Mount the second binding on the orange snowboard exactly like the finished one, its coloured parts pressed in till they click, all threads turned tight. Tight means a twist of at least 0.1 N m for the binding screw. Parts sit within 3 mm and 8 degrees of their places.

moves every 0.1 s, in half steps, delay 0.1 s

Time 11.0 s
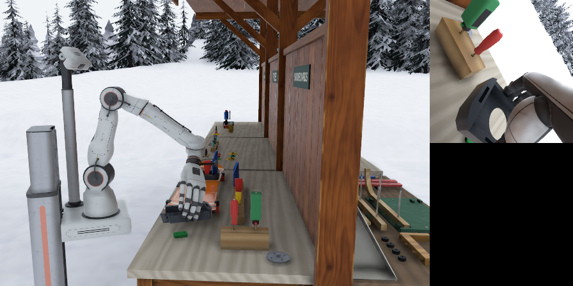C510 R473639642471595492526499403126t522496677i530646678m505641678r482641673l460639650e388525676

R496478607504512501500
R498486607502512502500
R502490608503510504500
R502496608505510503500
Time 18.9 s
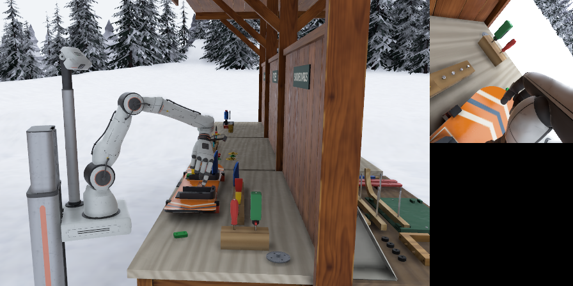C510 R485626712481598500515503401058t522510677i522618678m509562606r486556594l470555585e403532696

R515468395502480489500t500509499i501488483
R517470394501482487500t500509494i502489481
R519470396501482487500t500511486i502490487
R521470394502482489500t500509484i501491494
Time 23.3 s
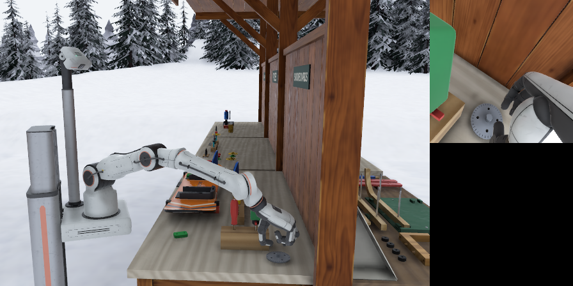C510 R557655587501600510600498509016t524540655i524593657m509562605r486557594l470555585e438580629

R495496515479470496500
R497498517478470494500
R498500519478470494500
R497504517478470494500
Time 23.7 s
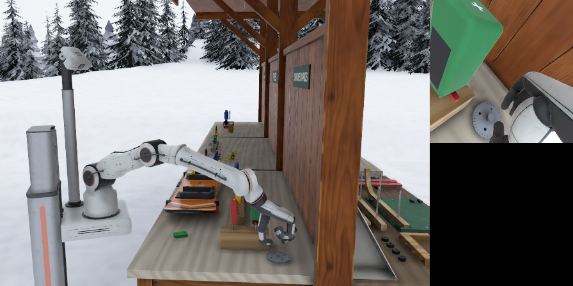C510 R557656589504600495596498529016t524540655i524593657m509562605r486557594l470555585e438577631

R497504517478470492500
R497504517480470492500
R499504515480470492500
R500510510482474491500
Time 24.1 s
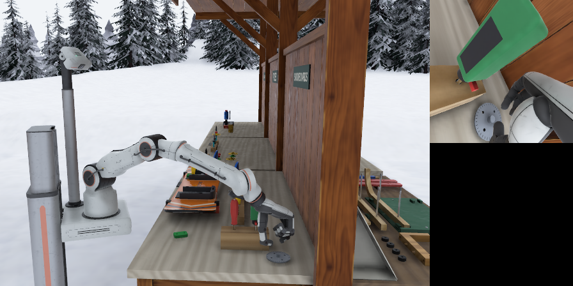C510 R558657591514597479585500553016t524540655i524593657m509562605r486557594l470555585e437571635

R502528502489484494500
R505546493495492497500
R506544489
R503528493
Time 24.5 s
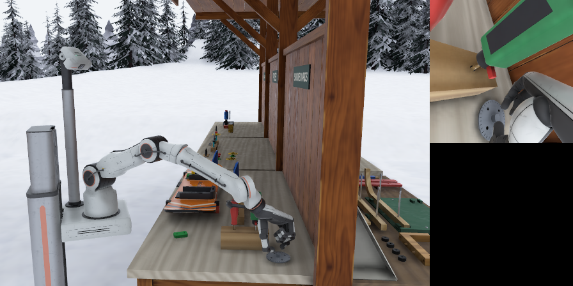C510 R559666590518595475580501560016t524540655i524593657m509562605r486557594l470555585e438575634

R500510498
R498502500
hold
hold
hold
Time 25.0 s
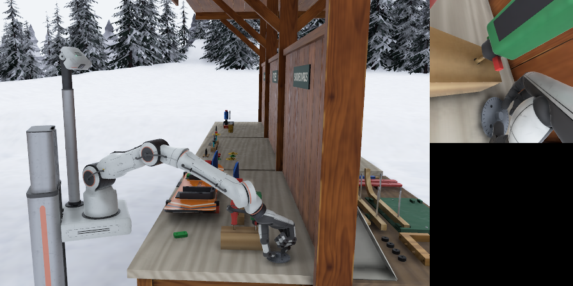C510 R560667590518595475580500560016t524540655i524593657m509562605r486557594l470555585e439577633

hold
R497496505
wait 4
Rt500504500i501497500
R498496498t500506500i501494500
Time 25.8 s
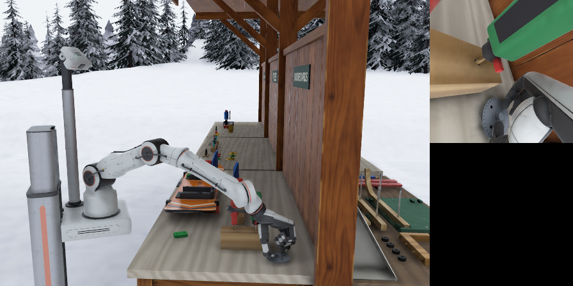C510 R559667590518595475580500560016t524540655i524593657m509562605r486557594l470555585e439576634

hold
R498498500i500494500
Ri500494500
Rt500501500i501494500
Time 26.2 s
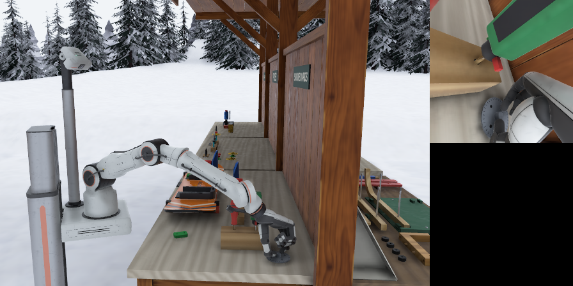C510 R560667590518595475580500560007t525545655i525586657m509562605r486557594l470555585e439576633

Rt500503500i501494500
Rt500504500i501494500
Rt500505499i500499499
Rt500502498i500497498m500500499r500500499l500500499
